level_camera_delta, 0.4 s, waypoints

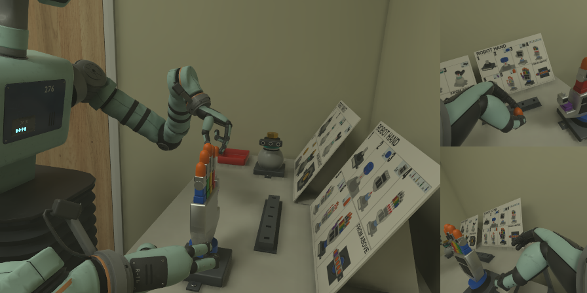R -45 259 409, 9 38 92, 99 -8 -7, 63, tips 12 1 104, 18 77 105, 3 77 105. L 1 217 781, -2 87 -49, -100 -1 3, 6, tips 13 -24 104, 14 -49 106, 6 -37 54. Base. Camera 411, 1 26 97, 100 -4 0

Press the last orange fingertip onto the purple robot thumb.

R500500500499500500501t500500500m500500500 L499483404499518499494t501490497i502509497m500500500 B500500500
